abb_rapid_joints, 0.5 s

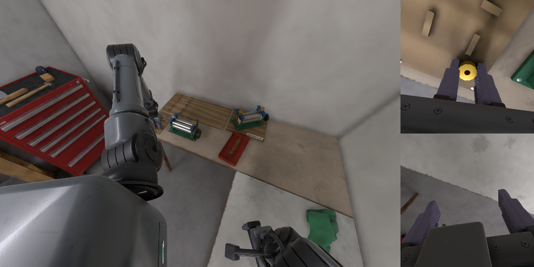R joints 135 0 -119 122 -43 25 -149, 319 24 243, 0 0 -100, 0 -100 0, 94. L joints 23 110 -117 85 2 23 -26, -42 739 17, 0 0 -100, 95 -31 0, 27. Torso joints 643. Base. Head 82 52. Camera 171 74 753, 9 61 -79, 99 -14 0
T_ROB_R: MoveAbsJ [135.0,-0.4,-119.1,121.7,-42.7,24.8,-149.3], vmax, fine, tool0;
T_ROB_R: g_MoveTo 94.0;
T_ROB_L: MoveAbsJ [23.4,110.1,-116.6,85.4,1.9,23.2,-26.2], vmax, fine, tool0;
T_ROB_L: g_MoveTo 26.5;
Set_torso [642.9];
Set_base [0.0,0.0,0.0];
Set_head [81.7,52.2];

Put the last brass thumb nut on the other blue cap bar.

T_ROB_L: MoveAbsJ [21.8,121.2,-109.9,92.4,-5.0,26.3,-17.3], vmax, fine, tool0;
T_ROB_L: g_MoveTo 0.3;
Set_head [81.6,52.2];
